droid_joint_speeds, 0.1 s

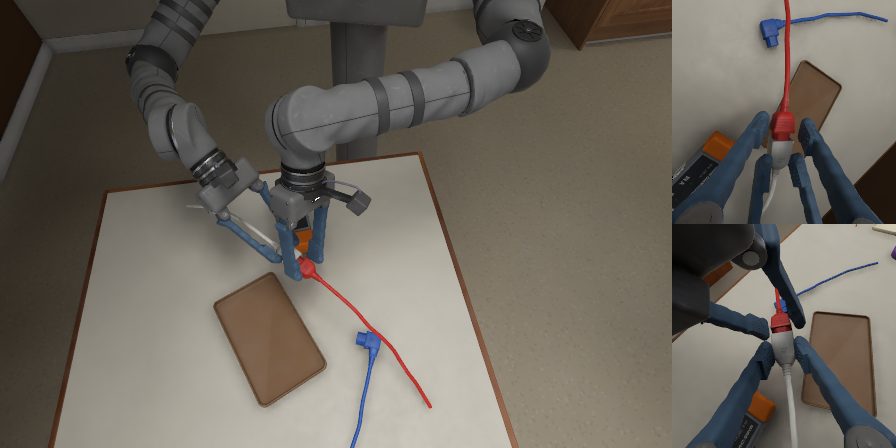R joints 52 30 -47 92 -129 72 -38, 656 -41 161, 38 66 -65, 87 -50 0, 26. L joints 85 12 -86 74 -144 98 95, 677 3 161, 37 -1 -93, 82 -47 32, 39. Camera 952 126 763, -51 -12 -85, -17 98 -3

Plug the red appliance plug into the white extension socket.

[0.00, 0.00, 0.00, 0.00, 0.00, 0.00, 0.00, 0.99, 0.03, -0.07, -0.02, -0.17, 0.10, 0.08, -0.15, 0.68]
